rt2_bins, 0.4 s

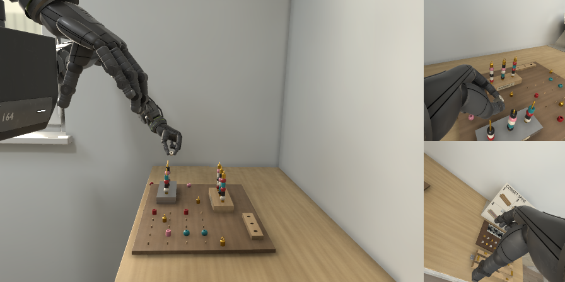R 434 -307 378, 0 0 -100, 100 0 0, 81, tips 13 -10 103, 18 89 104, 3 90 105, -11 90 102, -24 88 86. L 382 370 154, 10 -66 -75, -99 -10 -5, 2, tips 13 -29 104, 13 -50 106, 6 -37 57, -8 -34 51, -18 -34 46. Base. Camera 608 -710 416, -8 98 -20, 100 9 3

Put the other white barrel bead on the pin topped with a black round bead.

0 128 128 128 128 128 128 0 128 128 128 128 128 128 128 128 128 128 128 128 128 128 128 124 133 128 73 119 136 255 128 128 128 128 128 128 128 128 128 128 128 128 128 128 128 128 128 128
